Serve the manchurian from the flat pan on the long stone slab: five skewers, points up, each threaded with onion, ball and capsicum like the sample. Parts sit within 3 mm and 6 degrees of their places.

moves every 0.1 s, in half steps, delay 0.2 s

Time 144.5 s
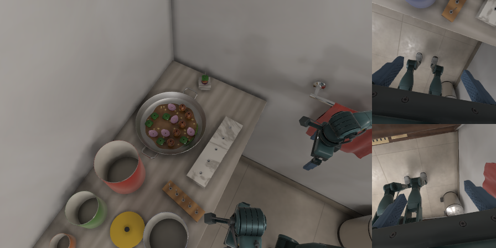C563 R610710330499600500540501592110e682670346 L538709267500600500541500591110e539669193

hold
R500494500 L500494500
R500480500e500482500 L500480500e500482500
R500464500e500464500 L500464500e500464500
R500456500e500454500 L500454500e500454500
R500456500e500454500 L500456500e500456500
R500462500e500460500 L500462500e500460500
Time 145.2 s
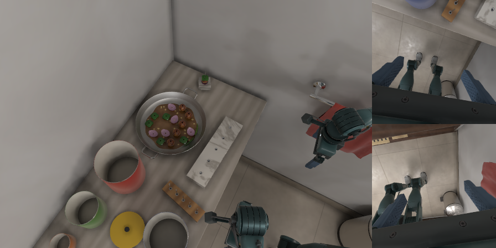C563 R610704330499600500540501592110e682663346 L538702267500600500541500591110e539663193

R500476500e500474500 L500478500e498474499
hold
hold
hold
hold
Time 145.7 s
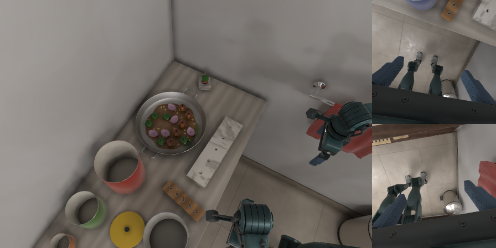C563 R610698330499600499540501592110e682657346 L538697267500600500541500591110e539657193

R500500500
B501499503
B504496514
B509491529
B514486543
B519483555
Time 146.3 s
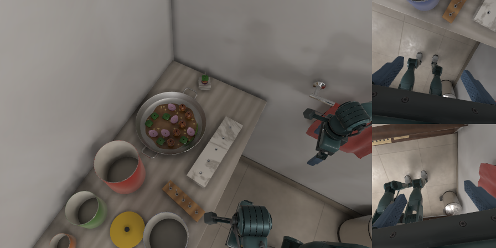C563 R604698330499600500536501593110e676657350 L535697264500600500537500593110e539657191

B522480564
B524478570
B524478573
B524478572
B522480568
